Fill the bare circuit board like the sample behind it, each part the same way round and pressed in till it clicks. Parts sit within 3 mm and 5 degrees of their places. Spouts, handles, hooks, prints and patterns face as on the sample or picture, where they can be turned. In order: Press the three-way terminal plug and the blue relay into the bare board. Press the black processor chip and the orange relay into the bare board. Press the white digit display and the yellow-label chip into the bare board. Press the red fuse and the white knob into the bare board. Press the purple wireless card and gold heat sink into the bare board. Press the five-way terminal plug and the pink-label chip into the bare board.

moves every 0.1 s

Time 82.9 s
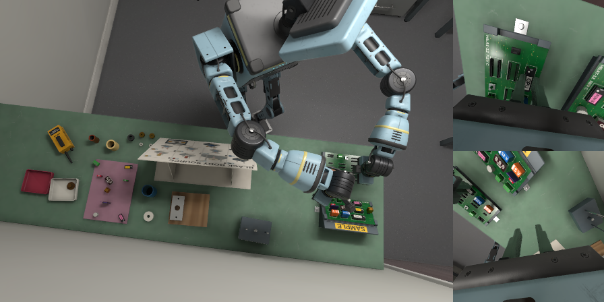C577 R579771274500600500442500419030e511717309 L635820298500600500487500401014e650743371

hold
hold
hold
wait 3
L500500500500500500510
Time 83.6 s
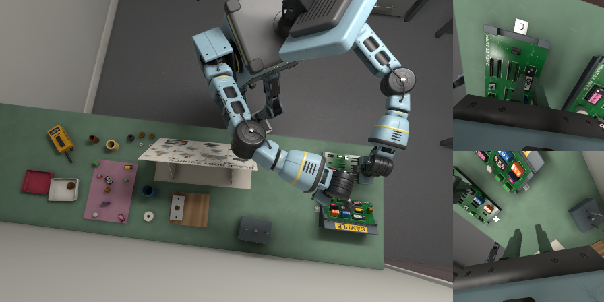C577 R579771274500600500442500419030e511717309 L635820298500600500487500401014e650743371

L500500500500500500506
hold
R500501500500498501500 L500499500
R500500500500496501500 L499495501
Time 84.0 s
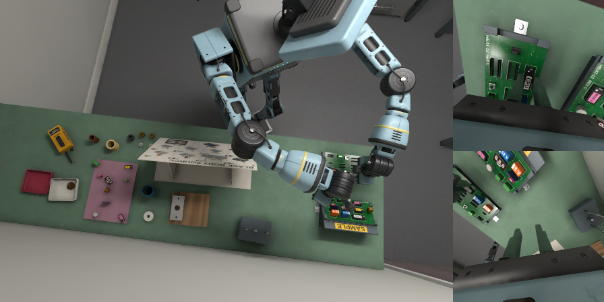C577 R579771274500600500444500417030e512717309 L635820298500600500487500401020e650743371

R500500500500491500500 L499489501
R500500500500485500500 L499484502500501500500
R500501500500479500500 L496477505500504501500
R500501500501474500500 L492472510500508501500
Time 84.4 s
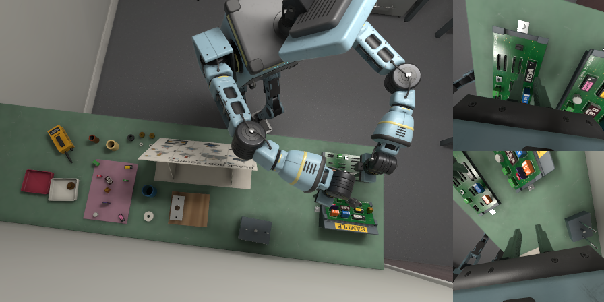C577 R579771274500600500466500406030e512718309 L634811300499600500483500401020e652739372

R499500500501471500500 L489467515500511500500
R500500500500469500500 L485463519500513500505
R500500500500469500500 L481461524500514500500
R500500500500470500500 L478462528500514500500
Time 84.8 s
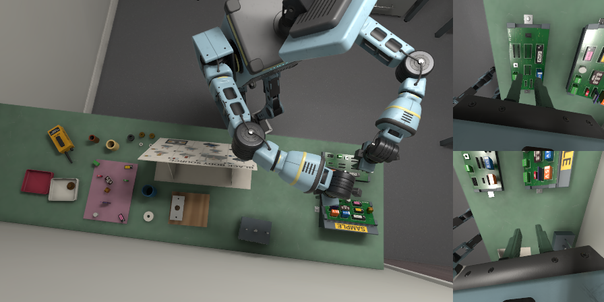C577 R579771274500600500511500401030e511719309 L627795309500600499464499407025e658730378

R500500500500470500500 L476466531501514500500
R500500500501469500500 L475471531501514500500
R500501500501469500500 L475477531501515500500
R500500500500470500500 L476483531501514500500e505487510
